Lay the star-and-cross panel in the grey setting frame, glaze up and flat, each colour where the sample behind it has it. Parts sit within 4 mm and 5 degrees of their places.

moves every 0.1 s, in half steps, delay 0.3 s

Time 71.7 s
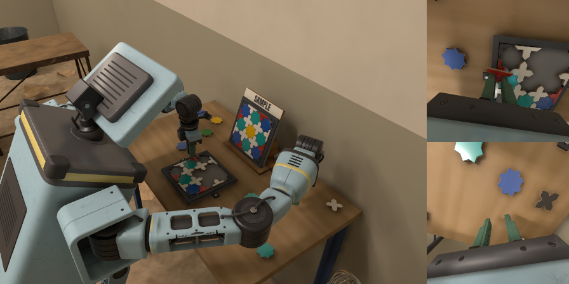C538 R571712448499600500535500594030e524666387 L479712505500600500547500412015e414652551

R528512492500488497500 L531504437498490499500
R511508496 L521502455500492497500
R503504500500498500500 L514504470500494500500
L507502485
hold
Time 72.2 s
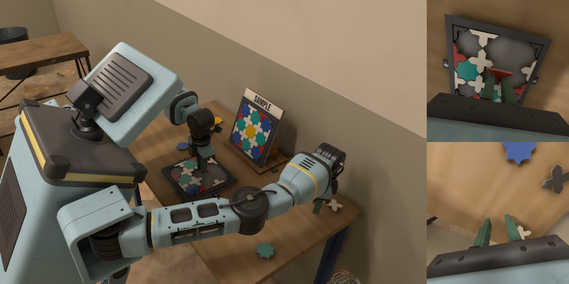C538 R584716443500600500521500598030e522665396 L490713485500600500555500417015e431651536

hold
hold
hold
hold
hold
B505500500
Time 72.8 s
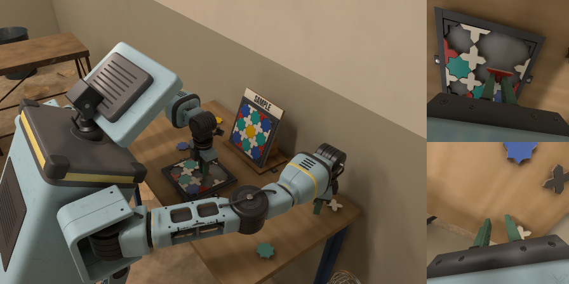C538 R584716443500600500520500598030e522666397 L491713482499600500557500418015e434652532

B517500500
B531500500
B538500500
B534500500
B520500500
R494492495
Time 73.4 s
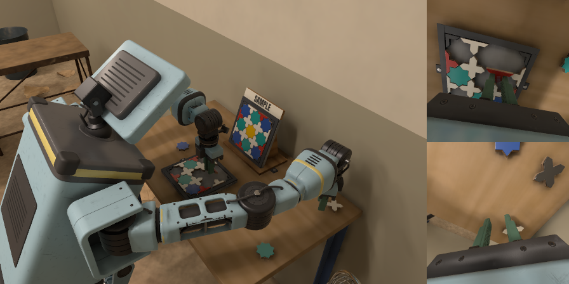C538 R591716448500600500520500598030e528666400 L498713487500600500557500418015e439652536

hold
L497498497501500498500
hold
hold
hold
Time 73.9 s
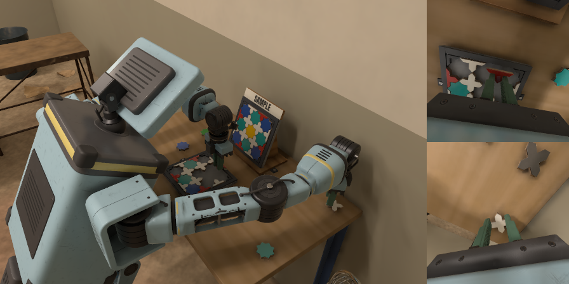C538 R597715452500600500520500598030e535666406 L504713491500600500557500418015e447652542

L498498499
hold
hold
hold
hold
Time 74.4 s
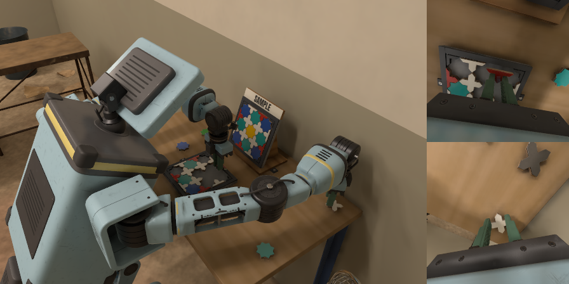C538 R597716452500600500520500598030e535666406 L504713491500600500557500418015e447652542

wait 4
R500510500 L500510500
R497522500 L503518500
R497526500 L503524500
R500522500 L502522501
R501514498 L500516500
